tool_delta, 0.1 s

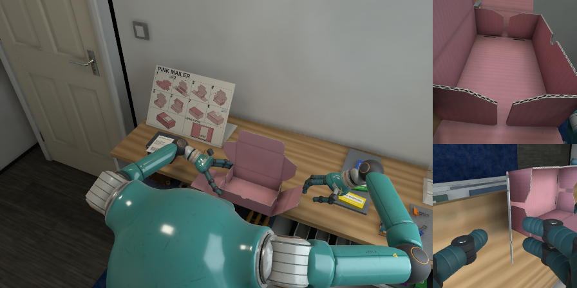R 326 941 819, -59 76 28, -68 -65 34, 34, tips 0 -26 145, 12 25 146, -12 25 146. L 33 1022 970, 82 38 -42, -44 -5 -90, 126, tips 0 81 142, 12 -81 143, -12 -80 143. Base. Camera 1890, -1 65 76, 100 1 0

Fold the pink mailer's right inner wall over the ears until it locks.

R500478519483500500499t500500500i500500500m500500500 L499500500500500500499t500500500i500502501m500501500 B500500500
